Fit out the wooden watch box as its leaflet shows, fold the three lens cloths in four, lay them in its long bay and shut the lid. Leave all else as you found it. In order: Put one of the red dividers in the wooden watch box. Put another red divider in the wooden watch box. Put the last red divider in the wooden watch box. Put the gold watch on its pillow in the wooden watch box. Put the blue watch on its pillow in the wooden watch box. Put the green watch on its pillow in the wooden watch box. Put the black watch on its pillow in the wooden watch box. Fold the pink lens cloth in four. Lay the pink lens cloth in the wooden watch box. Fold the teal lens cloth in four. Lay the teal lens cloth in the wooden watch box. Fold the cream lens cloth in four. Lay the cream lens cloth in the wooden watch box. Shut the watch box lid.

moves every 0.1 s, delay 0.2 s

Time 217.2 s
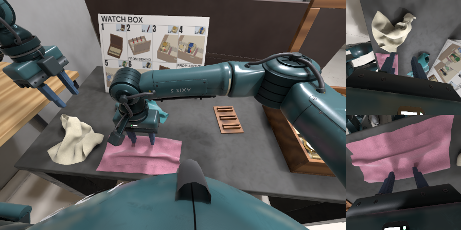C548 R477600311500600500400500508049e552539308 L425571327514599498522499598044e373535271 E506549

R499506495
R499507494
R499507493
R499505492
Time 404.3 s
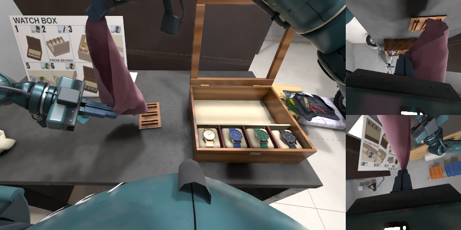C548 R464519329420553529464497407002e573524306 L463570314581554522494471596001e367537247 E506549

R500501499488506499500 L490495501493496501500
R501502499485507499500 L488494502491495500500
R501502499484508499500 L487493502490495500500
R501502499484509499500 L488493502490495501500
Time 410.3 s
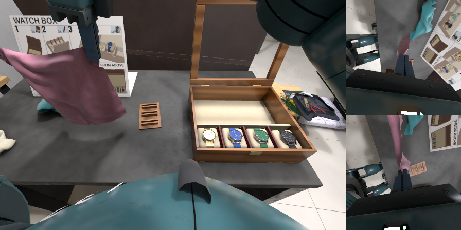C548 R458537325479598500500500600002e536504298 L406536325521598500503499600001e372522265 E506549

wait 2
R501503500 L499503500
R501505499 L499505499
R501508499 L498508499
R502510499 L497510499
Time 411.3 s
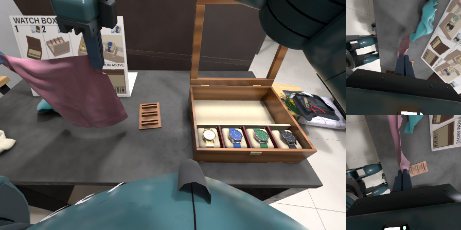C548 R459541324480598500500500600002e539506300 L405541324521598500503499600001e371525263 E506549

R501509500 L499509501
R501509501 L500509501
R500509502 L500509501
R500508502 L499509502
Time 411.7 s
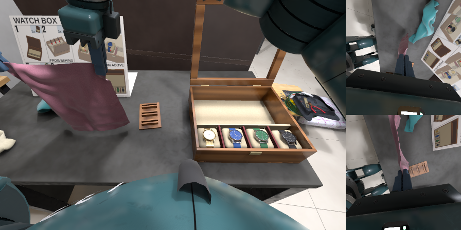C548 R460545324480598500500500600002e540508301 L404545324521598500503499600001e371526262 E506549

R500508500 L500508501
R500509500 L500508500
R500509499 L500509499
R500508498 L500509498
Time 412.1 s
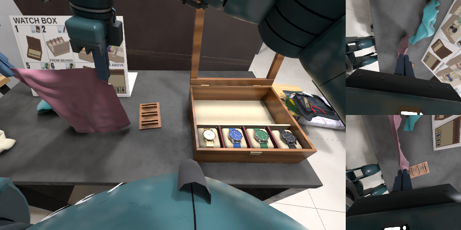C548 R460549324480598500500500600002e541510302 L404549325521598500504499600001e370527261 E506549

R500508497 L500508497
R500508496 L500508496
R500508493 L500508493
R500507491 L500507491
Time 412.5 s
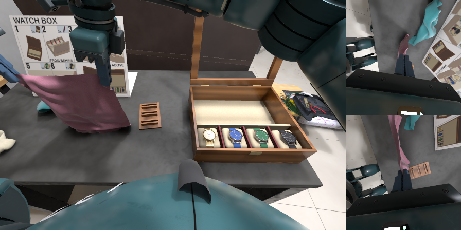C548 R460552324480598500500500600002e541512303 L404552324521598500503499600001e370529260 E506549

R500506490 L500506490
R500506489 L499507489
R500507488e504498500 L499507488
R500507488 L500507488
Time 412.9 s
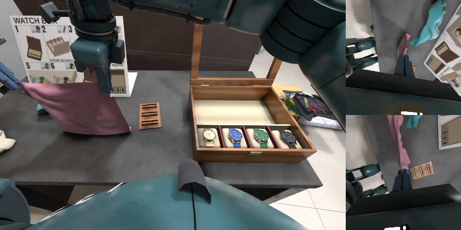C548 R460556320480598500500500600002e543513303 L404556320521598500503499600001e369531256 E506549

R500507489 L500507488
R500507489 L500507489
R500508489 L499508489
R500509488 L499509489
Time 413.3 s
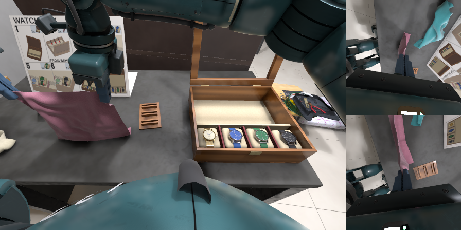C548 R460559315480598500500500600002e544512303 L404559315520598500503499600001e368534251 E506549

R500510488 L500510488
R500510489e501502501 L500510488e499510489
R500510489 L500510488
R499510488 L500510489
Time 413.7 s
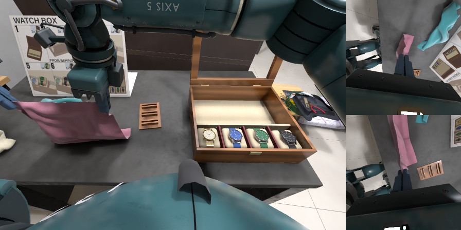C548 R460563310480598500500500600002e545513304 L404562310521598500503499600001e367537246 E506549

R499510488 L500511488
R500511488 L499511488
R500511488 L499510488
R500510489 L500510489
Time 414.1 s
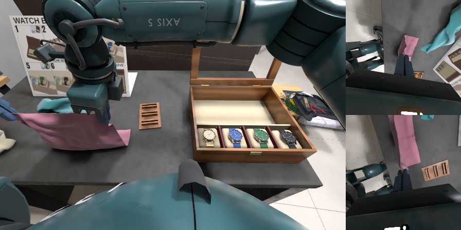C548 R460567305480598500500500600002e545514304 L404567305521598500503499600001e367541241 E506549

R500510489 L500510489
R500510488500500501500 L500511489
R500510488 L500511488
R500511489 L500510488
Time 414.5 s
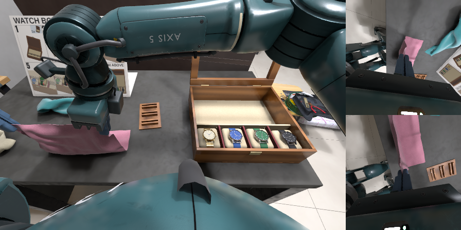C548 R460572300480598500500500600002e545515304 L404571300521598500504499600001e368544235 E506549

R500511488 L499510488
R500510488 L499510489
R500509489 L500510489
R500508491 L500509490
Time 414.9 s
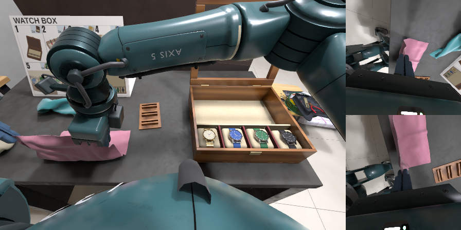C548 R460576295479598500500500600002e545517305 L404576295521598500504499600001e369547229 E506549

R500507493 L500507493e502498490
R500505495 L500504495e501495492
L500502497
hold
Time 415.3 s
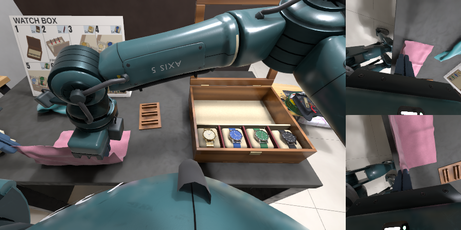C548 R460580291479598500500500600002e544518305 L404580291521598500503499600001e370548224 E506549

hold
hold
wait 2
R500501503499500500500 L500501503499500500500
R501502506498500500500 L501502506498500500500
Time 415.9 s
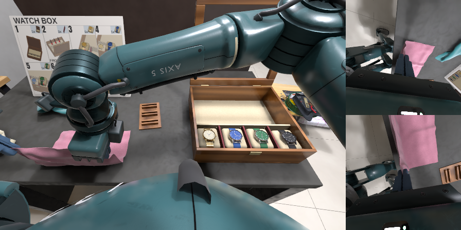C548 R460580291479598500500500600002e544518305 L404580291521598500504499600001e370548222 E506549

R501503509496500500500 L502503508496501500500
R501503511496500500500 L502503510496501500500
R502504512496500500500 L501503511496501500500
R502504512496500500500 L501504511496500500500
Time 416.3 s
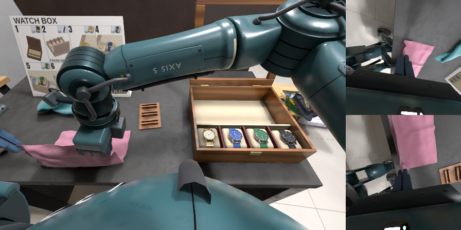C548 R460581293479598496500504600002e545519305 L404581293521598496504503600001e369546226 E506549

R501505512495499500500 L501505511496500500500
R501506511495499500500 L501506511496501500500
R501506511496500500500 L501506510496501500500
R501507510497500500500 L501507510496500501500
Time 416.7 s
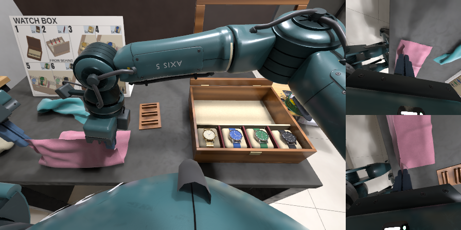C548 R461583299479597489499511599002e546523306 L405583298521597490505509599001e368542233 E506549

R501507510496500500500 L501507510496500501500
R501507511496500500500 L501507510496500500500
R501507511496500500500 L501507510496501500500
R500507510496499500500 L500507510496501500500
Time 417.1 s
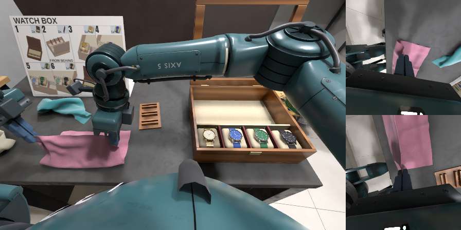C548 R461586303479596484499516599002e547527307 L405586302520597484505515599001e367539241 E506549

R500507509496499500500 L500507509497500500500
R500508509497500500500 L501507509497500500500
R500508508497500500500 L501507508497501500500
R500508507497500500500 L500508508496501500500
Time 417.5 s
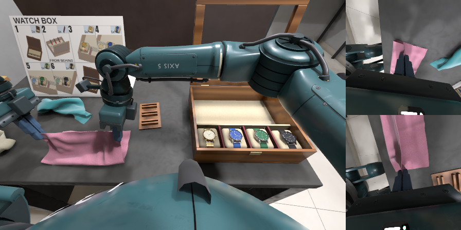C548 R461589308479595478498522598002e546531307 L405589306520596479505521598001e367537248 E506549

R500508507496500500500 L500508507496500500500
R501508507496499500500 L501508507497500500500
R501507508497499500500 L501508507497500500500
R500507507497500500500 L500508507497500500500
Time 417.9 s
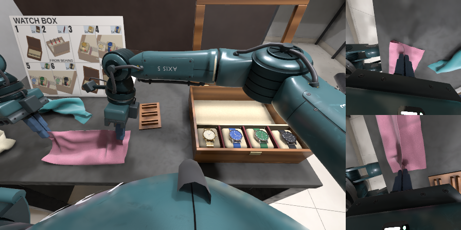C548 R461593311479594473498527596002e545535307 L405592310520594473506526596001e368535254 E506549

R500507507497500500500 L500507507497501500500
R500507506497500500500 L500507506497501500500
R500507506497500500500 L500507506497500500500
R500507505498500500500 L500507505498500500500
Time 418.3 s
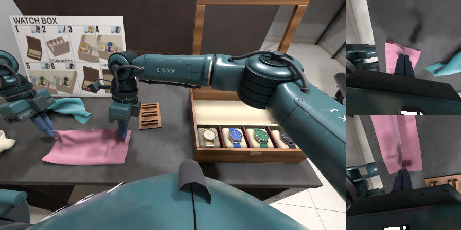C548 R461596314480593469497531595002e543538307 L405596313520593469507530595001e369534259 E506549

R500507505498500500500 L501506504498500500500
R500506505498500500500 L500506504498500500500
R500506504 L500506505
R500506504498500500500 L500506505499500500500
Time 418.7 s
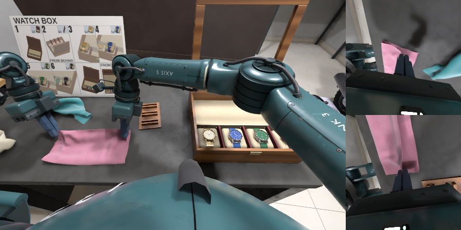C548 R461599316480592466497534594002e541541306 L405599315520592466507533594001e370534264 E506549

R500506504 L500506504498500500500
R500505504 L500505503
R500504503499499500500 L500504502
R500502502 L500502502499500500500
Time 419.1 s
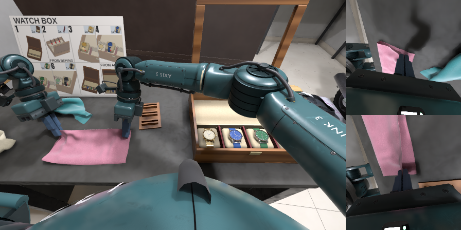C548 R461601318480591464497536593002e539543305 L405601317520591464507536593001e372534267 E506549

R500501501
hold
hold
hold
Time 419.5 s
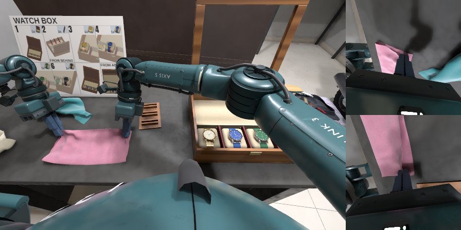C548 R461602319480591463496537593002e538544305 L405602317520591463507537593001e372534269 E506549

R500500500500500500515 L500500500500500500514
R500500500500500500514
hold
hold
hold
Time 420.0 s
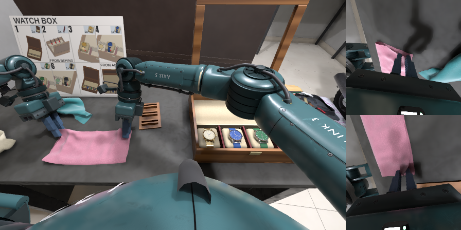C548 R461602319480591463496537593016e538544305 L405602317520591463507536593015e372534269 E506549

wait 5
R501498502 L499499502
R501497503 L498498503
R502495505 L498496505
R502494507 L497495507
R502493507 L496494508
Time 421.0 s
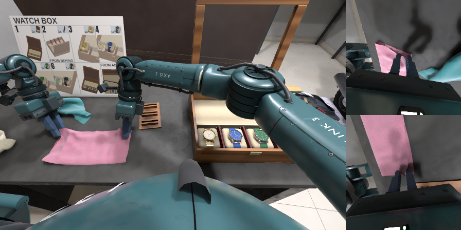C548 R462601319480591463496537593016e538543305 L405602318520591463507537593015e372534269 E506549

R502493506500500500505 L496493507500500500505
R503490506 L497491506e502494503
R503487505500500500503 L498488505
R502485504 L498484505
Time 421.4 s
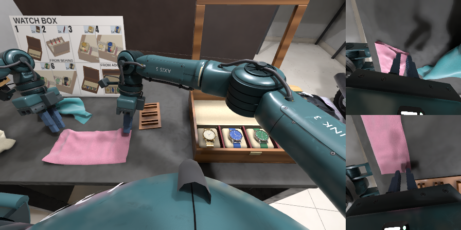C548 R462599322480591463496537593016e538542305 L403599321520591463507537593020e373534271 E506549

R501484503 L498483504
R501487502 L499486503
R501491502 L500491502
R501495501 L500496501
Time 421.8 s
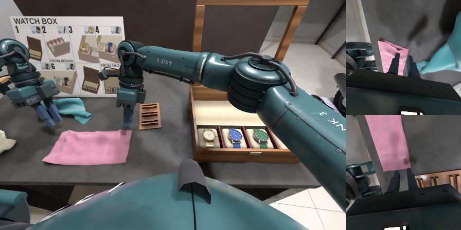C548 R463593324480591463496537593019e538539305 L402593323520591463507537593020e374532272 E506549

hold
hold
hold
L500500500 B500502500
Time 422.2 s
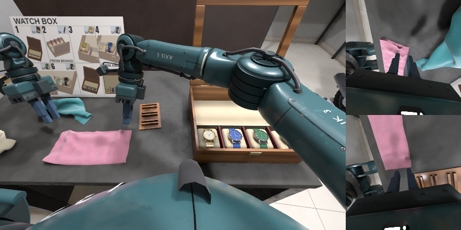C548 R464590324480591463496537593019e538538306 L402591324520591463507537593020e374531272 E506549

B500507500
L500500500 B501514500
B502522500
B502528500
B502531500
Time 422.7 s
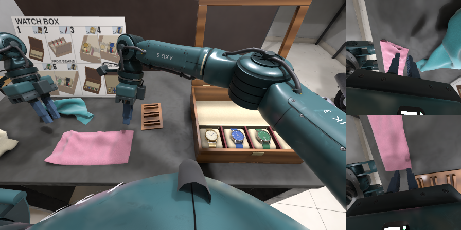C548 R464590324480591463496537593019e538538306 L402591324520591463507537593020e374531272 E506549

B502533500
B502533499
B502531499
B502527500
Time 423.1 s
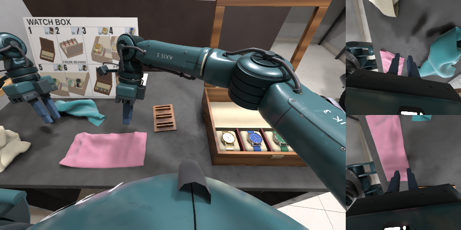C548 R464590324480591463496537593019e538538306 L402591324520591463507537593020e374531272 E506549

B502521500
B501514500
B501507500
hold
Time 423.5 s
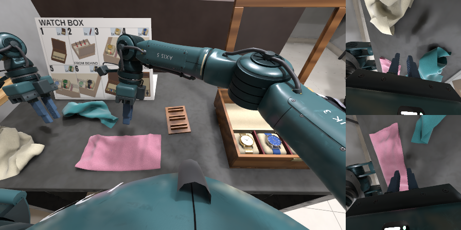C548 R464590324480591463496537593019e539538305 L403591324521590463507537593020e374531272 E506549

hold
hold
hold
R500500497501503499503 L504500499501503499505
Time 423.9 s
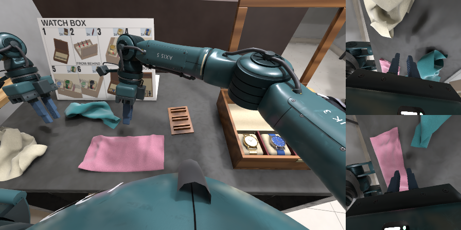C548 R464590324480591463496537593019e538538305 L402591324520591463507537593020e374531272 E506549

R500500494503507499507 L509499498501506498506
R500500491505510498500 L514499497502509498500
R501500489506512497511 L517499497503511498510
R500500488506513498500 L519498497503511497500
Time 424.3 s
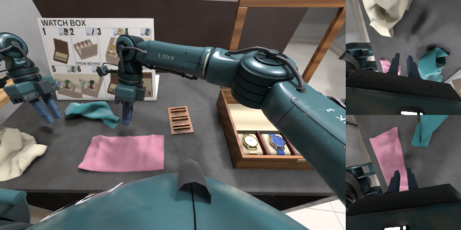C548 R464590323479592466501535594019e541537306 L404590323520591463512536593020e374531272 E506549

R500500488506514498515 L519498497502512497504
R501500488506514497500 L519499497502512497500
R501499488506514497504 L519499497503512496504
R501499488506514498500 L519498497503512496500
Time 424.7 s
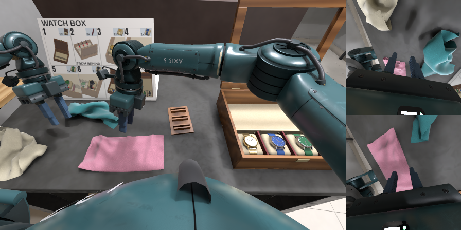C548 R464590318477595478520526594034e547533307 L412590322517591463528531591034e374531274 E506549

R501499488506514498504 L519498497503512497504
R501500488506514497500 L519498497503511497500
R501500488506513497505 L518499497503511497505
R501499487505513497500 L518499497503512497500
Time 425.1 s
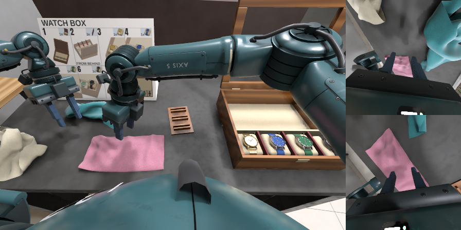C548 R464590313478597492540517590042e550527307 L420589321515592464546526585042e376531276 E506549

R502499487505514497504 L519498497503512497504
R501499488506514498500 L519498497502512497500
R501500488506514498504 L519499497502512496504
R501500488506514498500 L519499497503512496500e505494507
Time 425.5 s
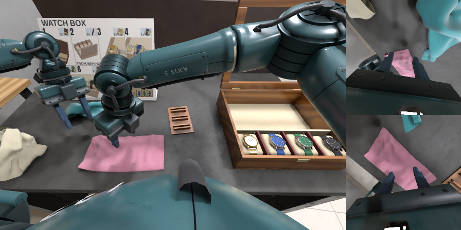C548 R465590308482598504558508581051e548520306 L428589320513593466561520577051e377530278 E506549

R501501489505514498504 L518500497503512497504e506494508
R500501490504514499500e486487494 L518501497502513497500e508498509
R499502492504514500503 L518504496501513497504
R498504492504514501500 L518505496502514498500
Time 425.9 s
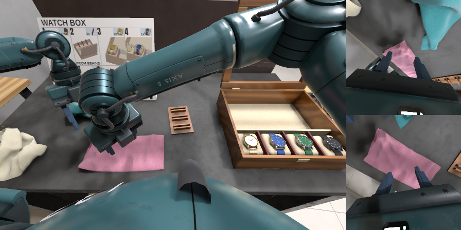C548 R465590303486598516574499568059e543514304 L436588319511594468574513565059e379528282 E506549

R497505493503515501504 L518506496502514498503
R497504493502515502500 L518505497502514497500
R497504493503515502504 L518506497501514497504
R498504493503515502500 L518506496501515498500
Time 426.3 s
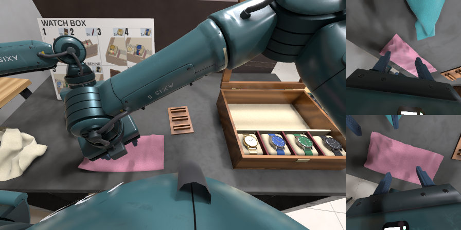C548 R465591299490597523586497550066e538511301 L444590317508594468587509549066e383529287 E506549

R498504494503514502504 L518505496502515498504
R498505494503514502500 L518505496502514497500
R498505493503515501504e487506497 L517506496501514497504
R497504493503515501500e491517502 L517506497501514498500
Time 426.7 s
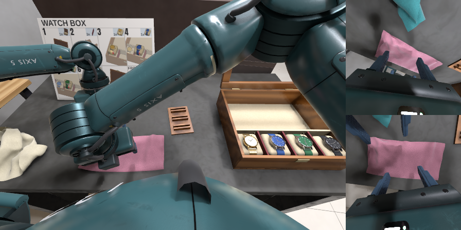C548 R464593296493595529595498530074e533510299 L452593316504595469596505529074e387529293 E506549

R497505494502513502500e496533508 L517506497502513498500
R498507495502511502500e501544511 L514508497501511498500
R498508496502509501500e500545508 L510510498501508498500
R499509498501505501500e500535504 L506511499501505499500
